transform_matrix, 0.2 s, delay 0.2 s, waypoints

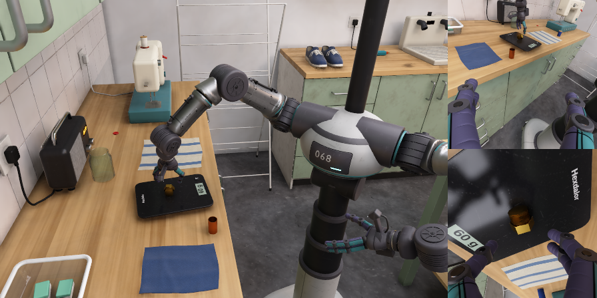R 334 -386 73, -21 -24 -95, 53 -84 10, 50, tips 0 -31 96, 8 31 97, -8 30 97. L 332 120 163, -4 -93 -36, -99 0 10, 83, tips 0 50 96, 8 -49 97, -8 -49 97. Camera 898 252 671, -68 -53 -51, -61 79 0
right matrix: 0.822 0.531 -0.207 0.334 0.484 -0.842 -0.239 -0.386 -0.301 0.096 -0.949 0.073; gripper: 0.050; thumb: 0.000 -0.031 0.096; index: 0.008 0.031 0.097; middle: -0.008 0.030 0.097
left matrix: 0.095 -0.995 -0.037 0.332 -0.359 0.000 -0.933 0.120 0.929 0.102 -0.357 0.163; gripper: 0.083; thumb: 0.000 0.050 0.096; index: 0.008 -0.049 0.097; middle: -0.008 -0.049 0.097

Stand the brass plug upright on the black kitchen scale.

right matrix: 0.713 0.626 -0.316 0.335 0.571 -0.780 -0.256 -0.386 -0.407 0.002 -0.914 0.073; gripper: 0.051; middle: -0.008 0.031 0.097
left matrix: 0.094 -0.995 -0.037 0.332 -0.359 0.000 -0.933 0.120 0.929 0.101 -0.357 0.162
